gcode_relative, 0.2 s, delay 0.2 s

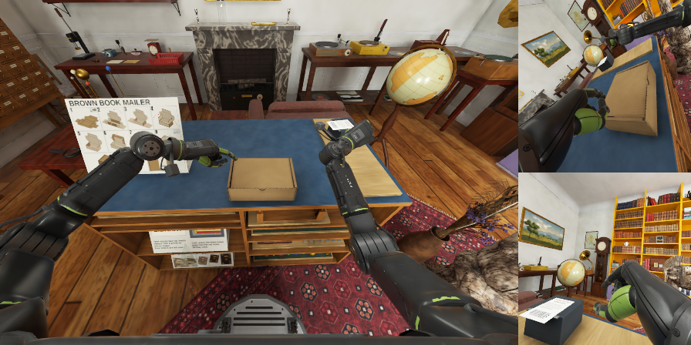R 691 -388 1006, 75 -44 -49, 5 -70 71, 18, tips 15 23 125, 15 70 125, 6 43 74, -10 40 67, -21 39 60. L 523 140 967, 17 -26 -95, -54 79 -31, 0, tips 32 -78 95, 28 -109 122, 5 -40 64, -10 -38 59, -22 -37 55. Base. Head 0 47. Camera 101 0 1391, 68 0 -73, 0 -100 0

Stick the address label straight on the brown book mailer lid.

T1 G91 G1 X6.7 Y-0.1 Z-4.7 A0.0 B0.3 C0.0 S17.9
T2 G91 G1 X6.4 Y-0.1 Z-3.5 A0.0 B0.3 C0.0 S0.0
M100 (base) 28.3 -1.0 2.0
